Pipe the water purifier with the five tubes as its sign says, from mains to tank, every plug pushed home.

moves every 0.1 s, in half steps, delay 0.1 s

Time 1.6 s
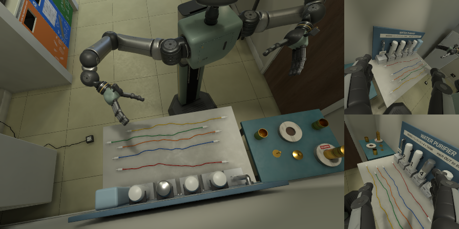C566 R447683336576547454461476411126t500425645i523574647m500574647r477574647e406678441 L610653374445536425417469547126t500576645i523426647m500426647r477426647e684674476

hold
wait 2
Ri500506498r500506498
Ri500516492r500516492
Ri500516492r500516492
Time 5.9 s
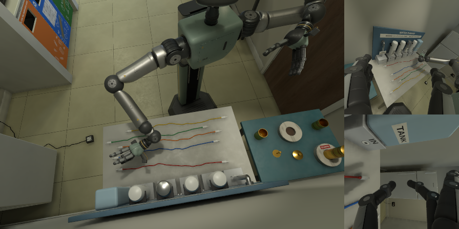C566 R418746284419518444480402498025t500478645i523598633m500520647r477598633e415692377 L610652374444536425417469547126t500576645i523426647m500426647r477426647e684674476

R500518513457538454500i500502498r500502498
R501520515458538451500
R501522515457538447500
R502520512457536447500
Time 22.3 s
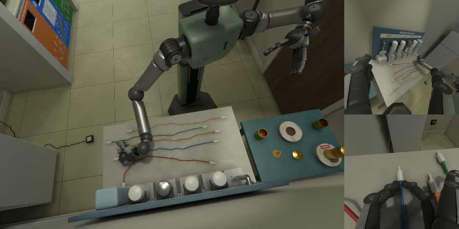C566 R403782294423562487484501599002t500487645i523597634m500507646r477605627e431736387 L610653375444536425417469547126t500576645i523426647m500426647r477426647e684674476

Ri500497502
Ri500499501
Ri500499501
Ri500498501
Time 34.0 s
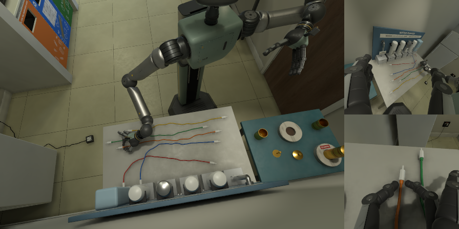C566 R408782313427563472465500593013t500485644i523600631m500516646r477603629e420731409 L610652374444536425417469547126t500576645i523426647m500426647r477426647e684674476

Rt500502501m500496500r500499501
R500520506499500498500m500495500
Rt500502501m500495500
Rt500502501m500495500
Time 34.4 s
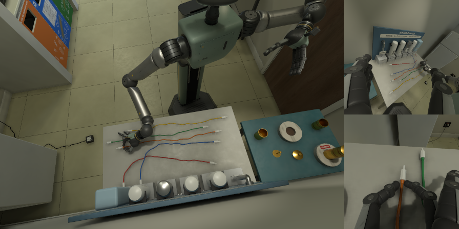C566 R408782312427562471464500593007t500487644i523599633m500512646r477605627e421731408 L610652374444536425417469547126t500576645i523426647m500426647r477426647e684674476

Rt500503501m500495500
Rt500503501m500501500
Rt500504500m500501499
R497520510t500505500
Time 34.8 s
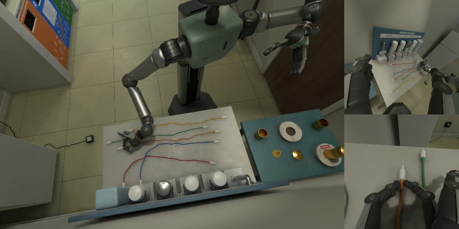C566 R408782312427562471463501593005t500489645i523599633m500511647r477605627e420731409 L610652375444536425417469547126t500576645i523426647m500426647r477426647e684674476

Rt500505500
Rt500505500
Rt500506500
Rt500507499
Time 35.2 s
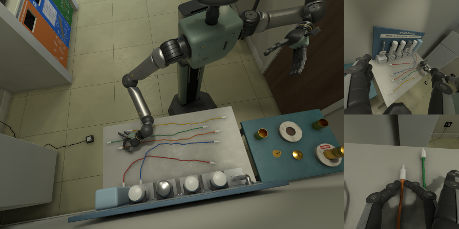C566 R409781312427562471463501593004t500490646i523599633m500512647r477605627e420731409 L610652374444536425417469547126t500576645i523426647m500426647r477426647e684674476

Rt500507499
Rt500506497m500495498
Rt500508496i500502498m500491497r500496504
Rt500508496i500501499r500495505
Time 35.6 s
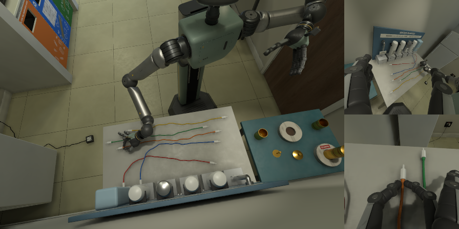C566 R409781312427562470463501593003t500491646i523599633m500512646r477605627e420731409 L610652375444536425417469547126t500576645i523426647m500426647r477426647e684674476

R495520510i500503498r500497503
R498508511t500504497m500496498r500498502
R500496513t500497499m500501500r500499501
R501496510t500492499i500503497m500505500r500501499
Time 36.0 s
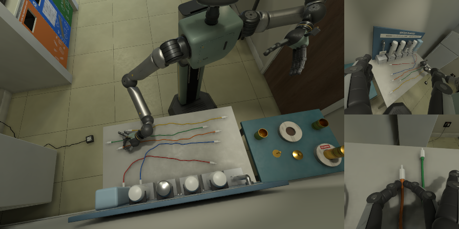C566 R409781313427562472464500593002t500491645i523600632m500510646r477603629e420731409 L610653374444536425417469547126t500576645i523426647m500426647r477426647e684674476

R504500505t500492500m500505501
R503510503t500494500
R503518503
R501520504r500501499
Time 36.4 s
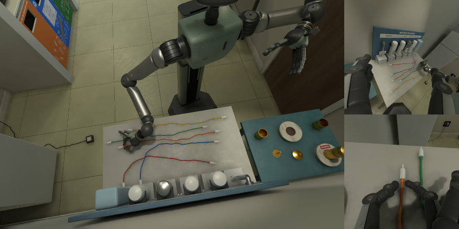C566 R409782313427562472464500593012t500485644i523602629m500515647r477604627e420730409 L610652374444536425417469547126t500576645i523426647m500426647r477426647e684674476

Rt500502501m500496500r500498502
Rm500495500
Rm500494500
Rt500502501m500494500
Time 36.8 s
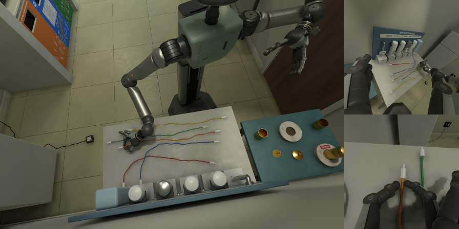C566 R409782313427562471463500593007t500488644i523602629m500512647r477605626e420730408 L610652375444536425417469547126t500576645i523426647m500426647r477426647e684674476

Rt500503501m500494500
Rm500494500
Rt500504500m500493499
Rt500505500m500492499
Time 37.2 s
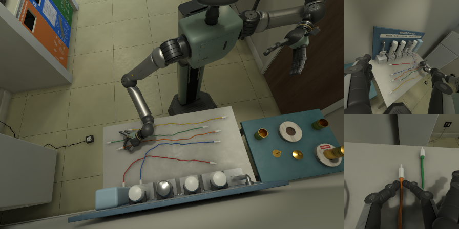C566 R410782313427562471463501593002t500489645i523602629m500509648r477605626e420730408 L610652375444536425417469547126t500576645i523426647m500426647r477426647e684674476

Rt500501500m500495498
Rt500509496i500497502m500483492r500496504
Rt500517491i500494505m500471483r500493506
Rt500523488i500494505m500465477r500492507
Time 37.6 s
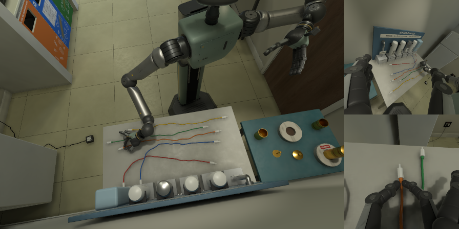C566 R410782313427562471464501593001t500489645i523600631m500507648r477605627e420730408 L610652375444536425417469547126t500576645i523426647m500426647r477426647e684674476

Ri500494505
Ri500494505r500494505
Ri500493505
Ri500493504
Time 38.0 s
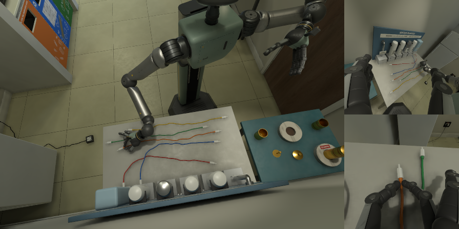C566 R410782313427562471464501593001t500489645i523593637m500507648r477605627e420730408 L610652375444536425417469547126t500576645i523426647m500426647r477426647e684674476

Ri500493504
R497516510i500493504
R497508510i500493504
R496496508502498499500i500493504r500494505
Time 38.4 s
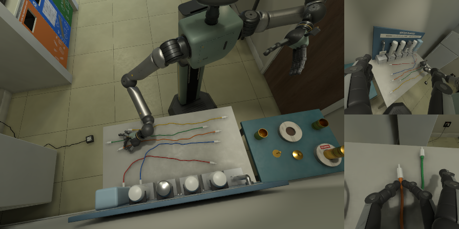C566 R410782313427562471464500593001t500489645i523585642m500507648r477604627e420730408 L610652374444536425417469547126t500576645i523426647m500426647r477426647e684674476

R498482505502492499500i500495503r500494505
R502466499501482502500i500496502r500494505
R509456497503468503500t500517492m500472484r500494505
R518458490504458507500t500511496m500481491r500494505
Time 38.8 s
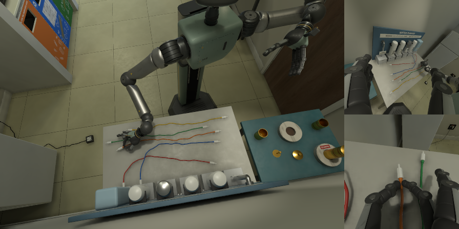C566 R410777313430562465454498589001t500489645i523579645m500507648r477597633e419730412 L609652374444536425417469547126t500576645i523426647m500426647r477426647e684674476

R524470483504452507500t500512495m500479490r500493505
R530478475505446509500i500499500m500481490r500493504e573580578
R531480474505446509500m500479489r500493504e599588572
R530480475503446508500t500515493m500476487r500493504e622592547
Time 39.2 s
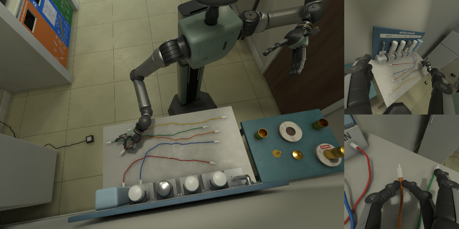C566 R415770308442560445426490567001t500489645i523577646m500507648r477589639e429742426 L610652374444536425417469547126t500576645i523426647m500426647r477426647e684674476

R530482477503448508500t500517492i500501500m500473485r500493504e627584518
R530486477504448507500t500520490m500469481r500494503e600558489
R530490475504446507500t500522489m500466479r500494503e557530468
R530496475504446507500t500522488m500465477e512510460
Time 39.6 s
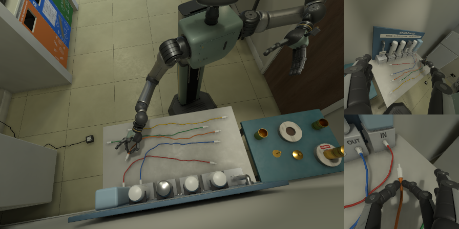C566 R422766303463559428407483534001t500489645i523578645m500507648r477581643e453758430 L610652374444536425417469547126t500576645i523426647m500426647r477426647e684674476

R531498473504446507500r500497502e475494458
R538500468506452506500e461484454
R555502456506464504500e474486450
R568504445503480503500e495496449
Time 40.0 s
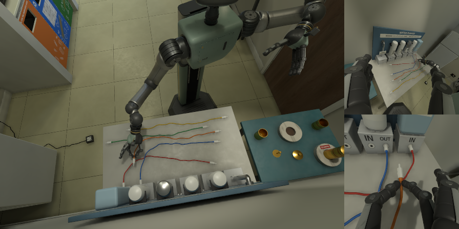C566 R430766295488561422403476497000t500489645i523578646m500507648r477578645e450758422 L609652374444536425417470547126t500576645i523426647m500426647r477426647e684674476

R572510450501492502500t500518491m500471483r500499500
R568516458t500512495m500480490r500498500
R561518462m500481490r500499500
R547518465
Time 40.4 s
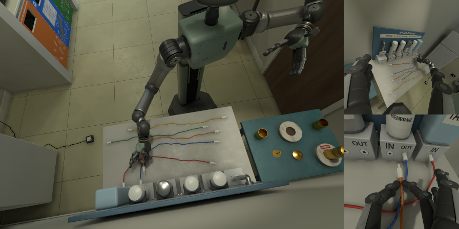C566 R445769284492561422404475491001t500489645i523578646m500507648r477576646e452758413 L610652374444536425417469547126t500576645i523426647m500426647r477426647e684674476

R529512469r500501500
R513506476
R504502488
hold
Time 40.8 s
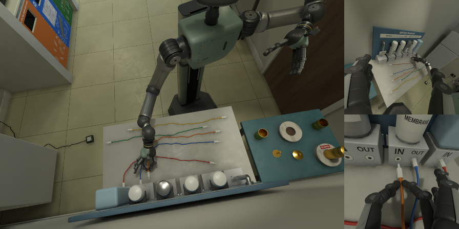C566 R451772277492561422403475491001t500489645i523578646m500507648r477577645e454759408 L610652374444536425417469547126t500576645i523426647m500426647r477426647e684674476

hold
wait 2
R502500493
R505500484500502500500e494494483
R504500480
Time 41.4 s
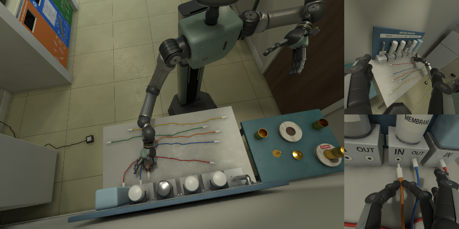C566 R451772276492561421403476491001t500489645i523578646m500507648r477577645e454759408 L610652374444536425417469547126t500576645i523426647m500426647r477426647e684674476

R502500482
R505500484
R504498482
R504498480
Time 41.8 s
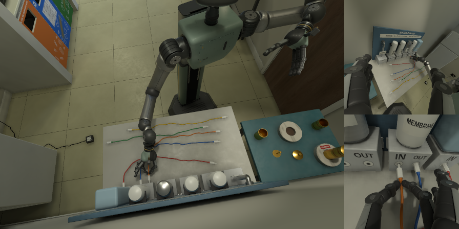C566 R452772272491561422403476492001t500489645i523578646m500507648r477577645e453758404 L610652374444536425417469547126t500576645i523426647m500426647r477426647e684674476

R506498479t500509497i500501499m500485493r500502499
R508502474t500507497i500506496m500487494r500507497
R507502472i500510495r500510495
R508502468i500511494r500511494
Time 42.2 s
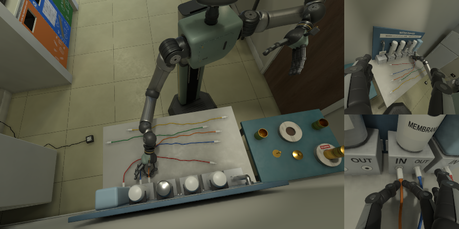C566 R452772269490562422403475492001t500489645i523579644m500508648r477580644e454757400 L610652375444536425417470547126t500576645i523426647m500426647r477426647e684674476

R507502466i500509495r500509495
R507500470i500506496m500486495r500507496
R505504484i500505497r500504497
R502504493r500504497
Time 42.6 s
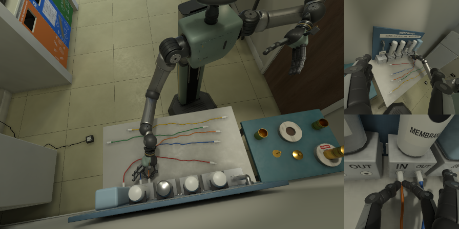C566 R453772266490562422403475493000t500490644i523591638m500508647r477592638e454756397 L610652375444536425417470547126t500576645i523426647m500426647r477426647e684674476

R498504505i500502498r500504496
R497504516e494502519
R496504525e493502522
R495502523
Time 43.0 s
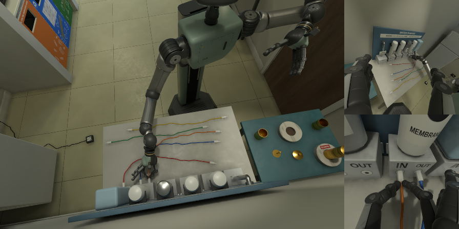C566 R453772266491561421403476492000t500490644i523594636m500508648r477593637e454757399 L610653374445536425417469547126t500576645i523426647m500426647r477426647e684674476

Rr500505496
hold
hold
R499502504m500489495
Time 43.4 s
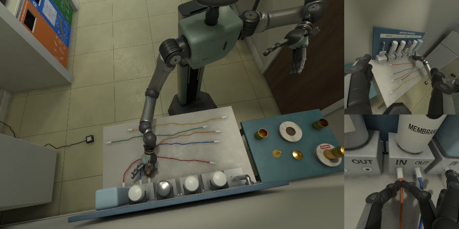C566 R452772268491561421403475492000t500492644i523594635m500504647r477594636e453757401 L610652374445536425417469547126t500576645i523426647m500426647r477426647e684674476

R499500503t500500499i500502499m500496496r500504497
R499498504t500492501i500505496m500508499r500507494
R498496507t500487501i500507495m500516500r500507494
R498486513t500487501i500506495m500516501r500504496
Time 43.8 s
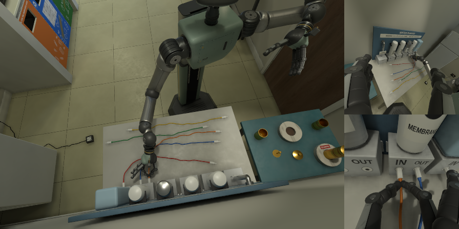C566 R452772269491561421403475492000t500490644i523596634m500505646r477598633e453757401 L610652374444536425417469547126t500576645i523426647m500426647r477426647e684674476

R496472520r500503497
R499456534499498498500m500505500
R504444549499496496500t500498500e520510508
R522442564498488494500i500502498e527514512
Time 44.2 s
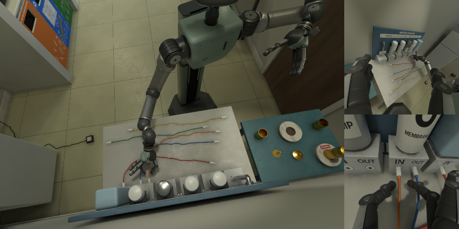C566 R452767273492561421403476492025t500478645i523599632m500521647r477602629e455758402 L610652374444536425417469547126t500576645i523426647m500426647r477426647e684674476

R541448575495482491500e527514516
R563466580493476486500e521514531
R579486581492470484500i500503498e495506554
R587494580492466482500e480500572
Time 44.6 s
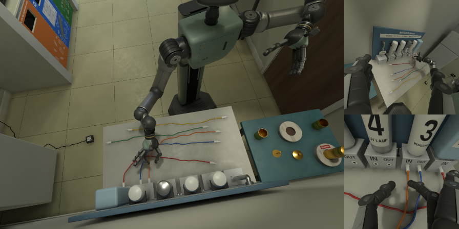C566 R461756288505558419404481481026t500477645i523598633m500521647r477603629e461761407 L610652374444536425417469547126t500576645i523426647m500426647r477426647e684674476

R589496580492464482500i500504496e487498574
R593498580491464480500i500503497e486492581
R592498578491464480500e496494575
R592498578491464480500
